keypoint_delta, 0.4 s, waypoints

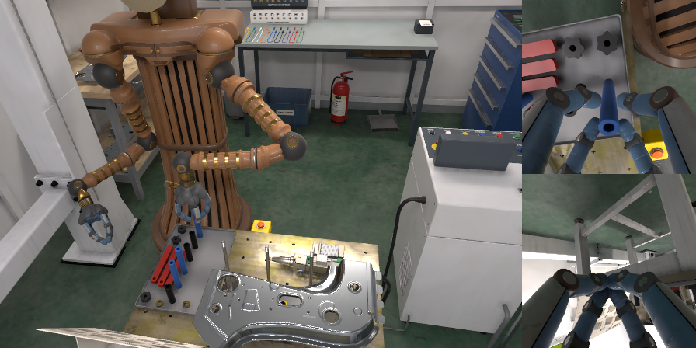R -767 1239 1143, 51 58 -64, 74 -67 -2, 6, tips 0 -14 178, 11 -2 178, 1 11 178, -10 -1 179. L -337 1105 1136, 0 100 0, -41 0 91, 35, tips 0 27 179, 28 0 179, 0 -27 179, -29 0 179. Base. Camera 1233, -3 62 79, 100 5 0

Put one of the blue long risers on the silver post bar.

R500500500504496500496503500t500503499i496499498m500496498r504501498 L501506500504501487492501512t500493500i492500500m500508500r507500500 B500500500
